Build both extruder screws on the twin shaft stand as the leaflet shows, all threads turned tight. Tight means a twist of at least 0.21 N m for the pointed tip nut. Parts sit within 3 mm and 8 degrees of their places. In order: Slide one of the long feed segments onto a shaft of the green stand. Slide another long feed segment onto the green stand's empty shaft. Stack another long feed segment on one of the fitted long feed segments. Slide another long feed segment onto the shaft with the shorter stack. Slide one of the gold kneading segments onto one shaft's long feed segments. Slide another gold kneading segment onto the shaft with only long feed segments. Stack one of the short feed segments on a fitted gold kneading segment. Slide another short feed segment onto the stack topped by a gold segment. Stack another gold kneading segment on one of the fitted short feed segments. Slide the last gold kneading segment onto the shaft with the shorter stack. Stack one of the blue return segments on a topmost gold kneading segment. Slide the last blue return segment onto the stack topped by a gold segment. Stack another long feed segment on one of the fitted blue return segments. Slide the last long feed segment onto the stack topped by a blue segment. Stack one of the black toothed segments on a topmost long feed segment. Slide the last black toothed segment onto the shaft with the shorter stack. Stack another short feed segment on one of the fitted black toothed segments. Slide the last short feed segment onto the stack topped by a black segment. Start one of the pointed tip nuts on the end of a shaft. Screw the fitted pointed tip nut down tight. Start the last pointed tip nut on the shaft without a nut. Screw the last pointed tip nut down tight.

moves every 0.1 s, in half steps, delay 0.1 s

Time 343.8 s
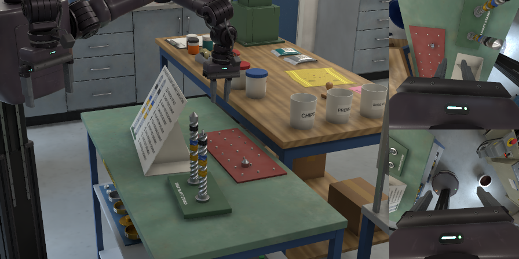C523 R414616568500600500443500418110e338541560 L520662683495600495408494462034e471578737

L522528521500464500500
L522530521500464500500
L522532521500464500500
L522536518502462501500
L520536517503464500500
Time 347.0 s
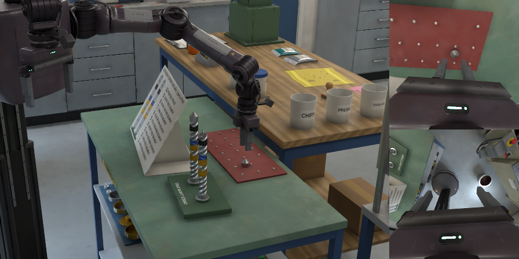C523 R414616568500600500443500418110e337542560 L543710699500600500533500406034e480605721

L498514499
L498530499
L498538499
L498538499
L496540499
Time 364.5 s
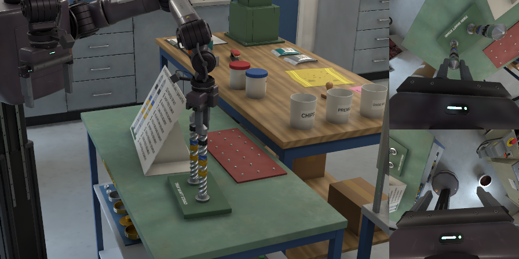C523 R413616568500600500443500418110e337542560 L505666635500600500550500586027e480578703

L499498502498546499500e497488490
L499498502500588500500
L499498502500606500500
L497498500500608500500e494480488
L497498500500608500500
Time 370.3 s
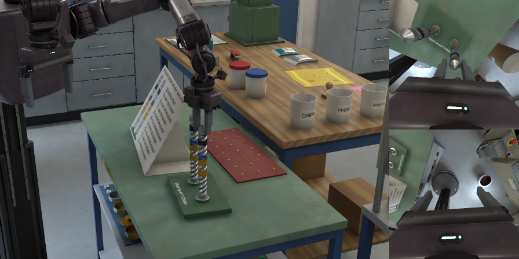C523 R413616568500600500443500418110e337542560 L505667635500600500576500435035e480577703

L496498502500398500500e500500493
L498500503499398502500e499494492
L497498500499398502500
L497498500500396500500e500502493
L497498500500396500500
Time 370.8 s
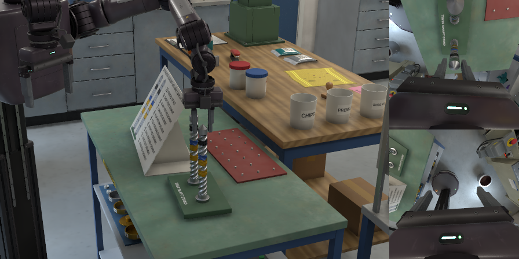C523 R413616568500600500443500418110e337541560 L505667635500600499596500527035e480577703

L497498500500398500500e499494492
L498500503500404500500
L497498500500440500500
hold
hold
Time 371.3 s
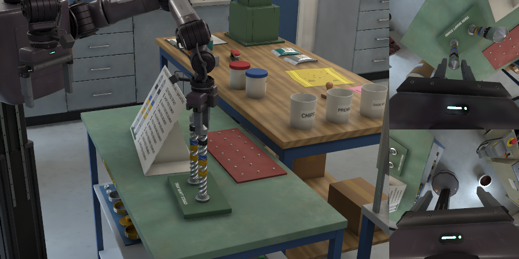C523 R413616568500600500443500418110e337542560 L504667635500600500544500590035e480577703

L499498502500500500500
L499498502500500500466
hold
hold
hold
hold
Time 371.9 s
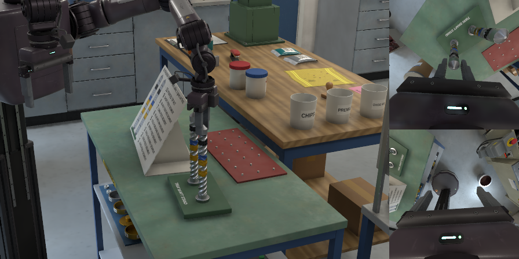C523 R413616568500600500443500418110e337542560 L505667635500600500543500590028e480577703

hold
L498498503500506500500
L498498503500544500500e496486492
L498498503500584500500
L499498502500602500500
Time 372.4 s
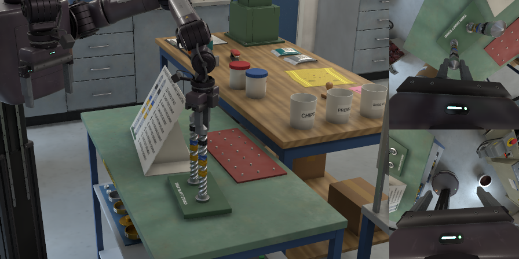C523 R413616568500600500443500418110e337542560 L505667635500600500563500578027e480576702

L497498500500604500500
L497500500500604500500e493480485
L497500500500604500500
L496500502500604500500e499496494
L496500502500606500500
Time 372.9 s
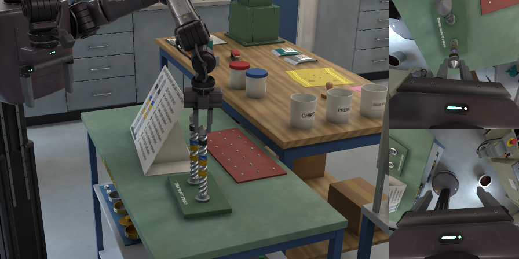C523 R414616568500600500443500418110e337541560 L505667635500600500600500491027e478571701

L496500502500606500500e501502496
L494500501500604500500
L494500501500604500500e501504496
L494500501500606500500
L494500501500604500500e502508497
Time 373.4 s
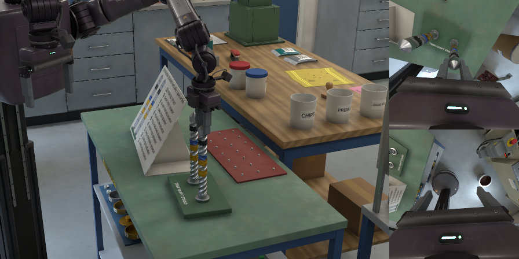C523 R414616568500600500443500418110e337542560 L505667635500600500546500411027e478571700

L493500503500604500500
L493500503500604500500e502506497
L493500503500606500500
L493500503500606500500e503508495
L493500503500606500500
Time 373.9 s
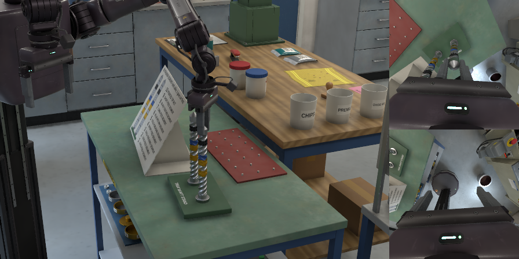C523 R414616568500600500443500418110e337542560 L505667635500600500450500413027e478571700

L495500504500604500500e501502496
L494500505502604501500
L494500505502604501500e502506494
L494500505502604501500e503508495
L494500505500604500500e502506494
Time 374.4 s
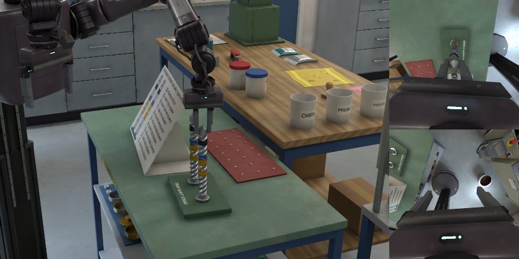C523 R413616567500600500443500418110e337542560 L505667635500600499400500495027e478571701

L497500505500606500500e500502493
L497500505501604498500e503506492
L497500505501604498500
L497500505501604498500
L497500505501598498500
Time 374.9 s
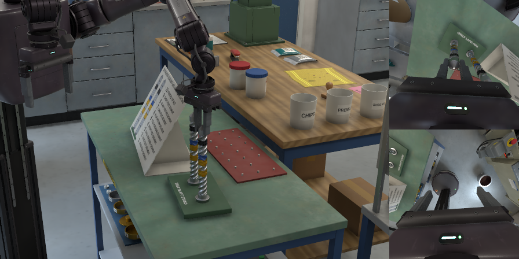C523 R413616568500600500443500418110e337541560 L505667635500600499441500581027e478571701

L497500505500560500500
L498500503500520500500
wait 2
L498500503500500500510
L498500503500500500508
hold
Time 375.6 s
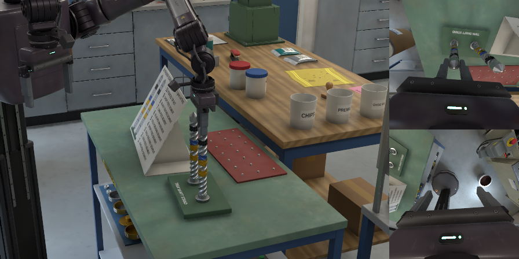C523 R413616568500600500443500418110e337541560 L505667635500600500475500597027e477568700

hold
L499498502500492500500
L499498502500456500500
L499498502500418500500
L497498500500400500500
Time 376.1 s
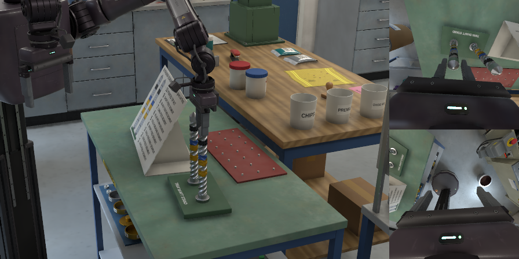C523 R413616568500600500443500418110e337541560 L505667635500600500462500592035e477569700

L498498499500396500500
L499498502500396500500
L499498502500398500500
L499498502500398500500
L497500500500396500500
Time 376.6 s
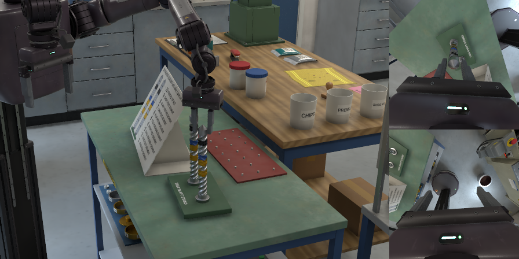C523 R414616568500600500443500418110e337541560 L505667635500600500402500521035e479575702

L497500500500396500500e501504496
L499498502500398500500
L499496502500398500500e499496492
L498500503500398500500e499494492
L497498500501398498500
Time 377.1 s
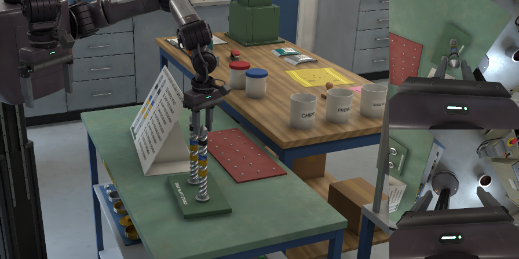C523 R413616568500600500443500418110e337542560 L505667635499600500429499430035e480577703

L498498503500396500500e501502496
L498500503500396500500
L499498502500398500500e500500493
L496500502500398500500e499496492
L497498500500398500500
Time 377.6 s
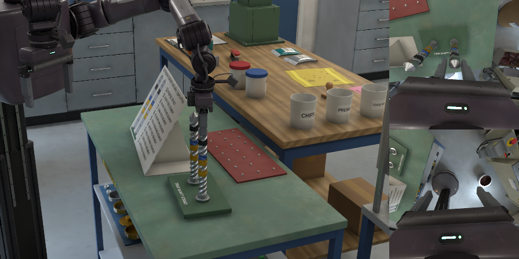C523 R414616568500600500443500418110e337541560 L505667635500600500519500402035e480577703

L496498502500396500500e501502496
L498498503500396500500
L497498500500398500500e500498493
L496500502500398500500e499496492
L497498500500396500500e500500493
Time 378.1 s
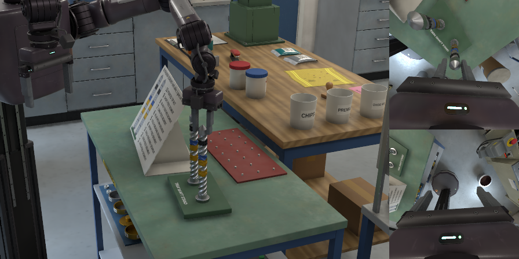C523 R413616568500600500443500418110e337541560 L505667636500600500592500461035e480577703

L497498500499396502500e500500493
L499498502500398500500
L497498500500398500500e500502493
L496500502500398500500e500500493
L497498500500404500500
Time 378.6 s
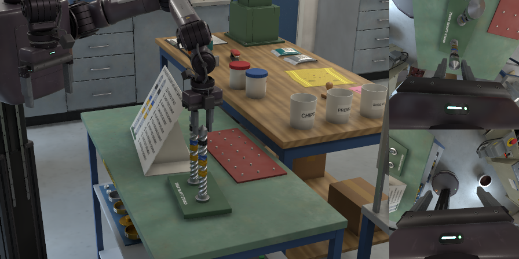C523 R413616568500600500443500418110e337542560 L505667635500600500584500555035e480577703

L497500500500440500500
L499498502500480500500
hold
hold
L498500503500500500466
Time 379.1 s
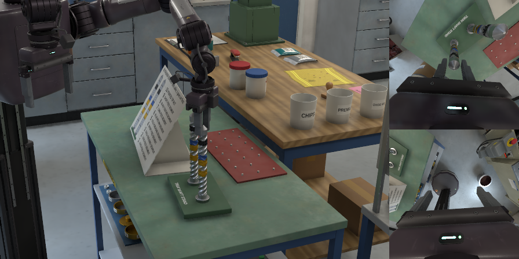C523 R414616568500600500443500418110e337541560 L505667635500600500551500586035e480579703

hold
hold
L497498500
hold
hold
L499498502500508500500
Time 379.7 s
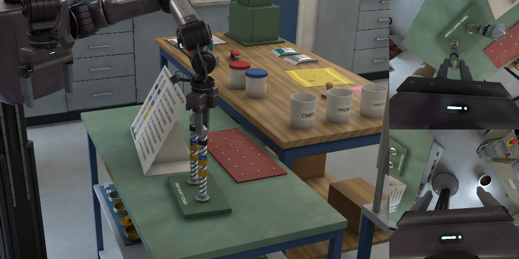C523 R413616568500600500443500418110e337541560 L504667635500600500551500586027e480579703

L499498502500546500500e497488490
L499498502500588500500
L499498502500606500500e494480488
L497498500500608500500
L497498500500610500500
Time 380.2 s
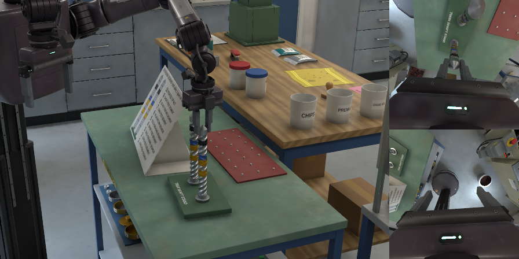C523 R413616568500600500443500418110e337542560 L505667635500600500593500538027e479575702

L497498500500610500500e492478487
L497498500500610500500e495486489
L494498501500608500500
L494498501500608500500e501502496
L494498501500610500500
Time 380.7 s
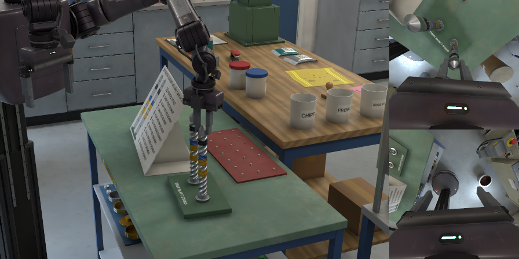C523 R414616568500600500443500418110e337541560 L505667635500600500579500439027e478571701

L494498501500610500500e501504496
L494498501500610500500
L493498503500608500500e502506497
L493498503500608500500
L493498503500610500500e502504497
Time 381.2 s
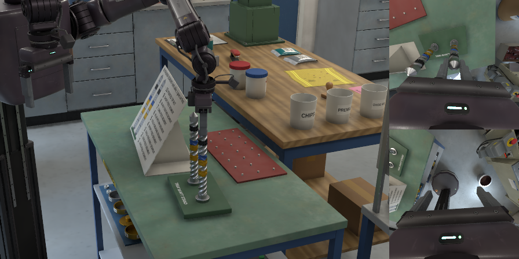C523 R414616568500600500443500418110e337542560 L505667635500600500488500401027e478571700

L493498503500610500500
L492498504500610500500e502506497
L492498504500610500500e502506497
L494498505502608501500e502506494
L494498505502608501500e501504491
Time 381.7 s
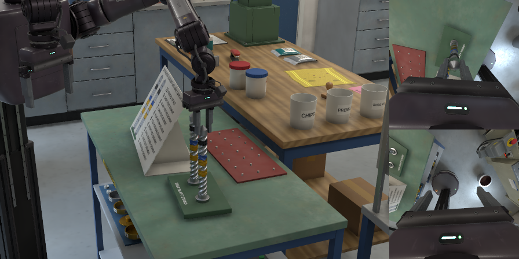C523 R414616568500600500443500418110e337541560 L505667635501600499408500461027e478571701

L494498505502608501500e502506494
L495498507502608501500e501504491
L495498507501610498500e501504491
L495498507501610498500e500498490
L497498505501608498500
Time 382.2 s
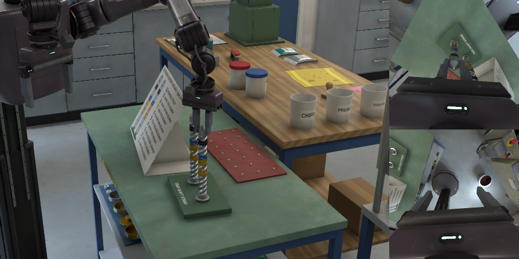C523 R413616568500600500443500418110e337542560 L505667635500600499420500560027e478571701

L497498505501600498500
L497498505501564498500
hold
hold
hold
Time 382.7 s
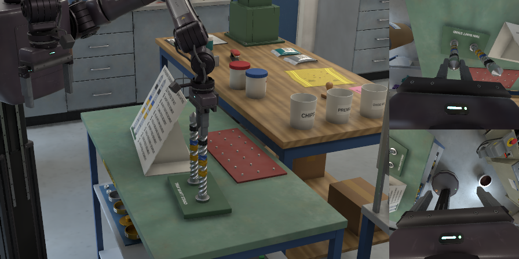C523 R414616568500600500443500418110e337541560 L504667635500600500467500594027e477569700

L498498503500500500510
L498498503500500500508
hold
hold
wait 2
L499500502500476500500
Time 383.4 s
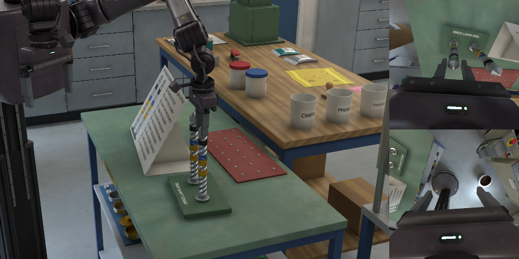C523 R413616568500600500443500418110e337541560 L504667635500600500467500594035e477569700

L499500502500434500500
L499498502500406500500
L499498502500398500500
L499498502500398500500
L499498502500396500500
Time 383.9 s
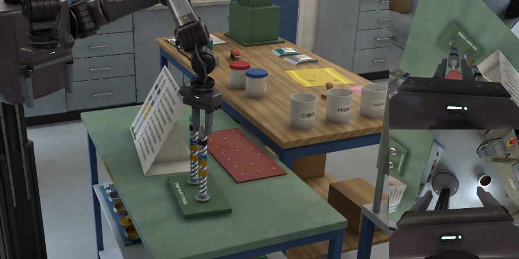C523 R414616568500600500443500418110e337541560 L505667635500600500418500558035e479573701

L497500500500396500500e504514498
L497500500500398500500
L499498502500398500500
L498498503500396500500e501504498
L498498503500396500500
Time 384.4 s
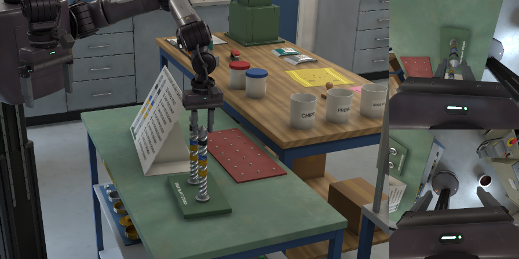C523 R413616568500600500443500418110e337542560 L505667635500600500407500464035e480578702

L497498500500398500500e501502496
L499500502500398500500e500500493
L499498502500398500500
L497498500500396500500e499498494
L498498503500396500500
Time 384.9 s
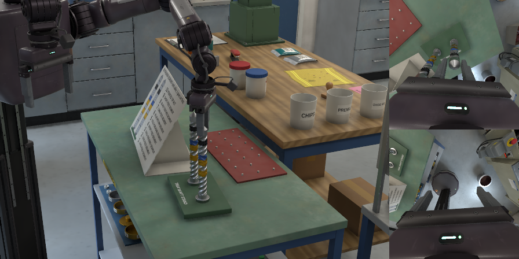C523 R413616568500600500443500418110e337541560 L505667635500600500478499402035e480578703

L498496503500398500500e499494492
L498500503500398500500
L497498500500398500500e502506494
L496500502500396500500e500498490
L497498500500396500500
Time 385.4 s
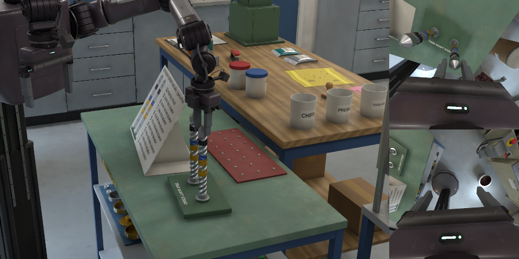C523 R413616568500600500443500418110e337542560 L505667635500600499569500427035e480578703

L497498500500398500500e500500493
L498500503500398500500e500498490
L497498500500396500500e500500493
L496498502499396502500e500500493
L497498500499398502500
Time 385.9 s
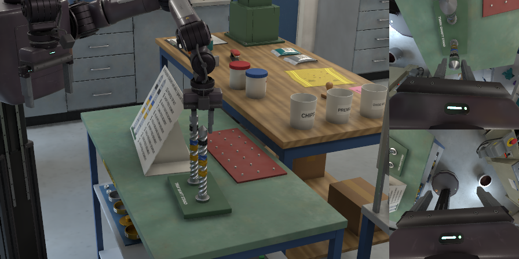C523 R413616568500600500443500418110e337541560 L505667635500600500599500517035e480577703

L497498500500398500500e500502493
L498500503500396500500e500498490
L497498500500420500500
L497498500500462500500
L499498502500490500500
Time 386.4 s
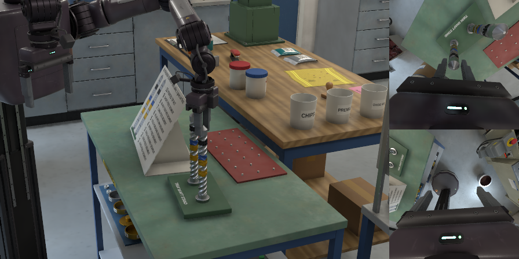C523 R413616568500600500443500418110e337542560 L504667635500600500547500588035e480578703

hold
hold
L497500500500502500466
hold
hold
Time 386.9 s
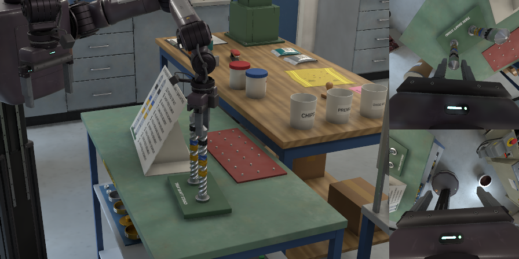C523 R413616568500600500443500418110e337542560 L505667635500600500543500590035e480578703

hold
L498498503
hold
hold
hold
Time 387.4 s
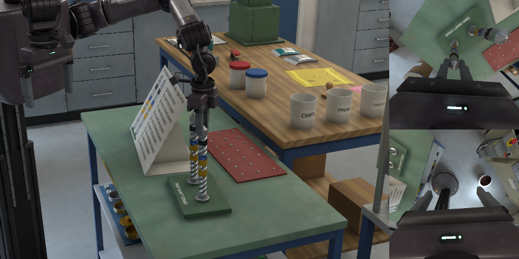C523 R414616568500600500443500418110e337542560 L504668635500600500543500590027e480578703

L498498503500522500500
L498498503500566500500
L499498502500596500500e495482489
L499498502500604500500
L497498500500604500500
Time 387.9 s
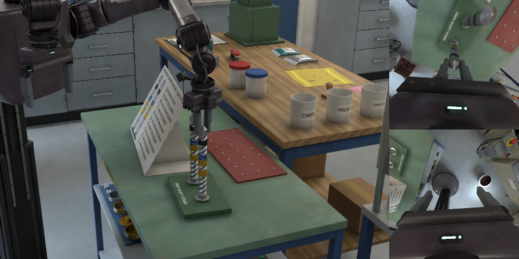C523 R413616568500600500443500418110e337541560 L505668635500600500583500556027e480576702

L497498500500604500500e493480490
L497498500500604500500
L496498502500604500500e497494493
L496498502500604500500
L494498501500604500500e501504496
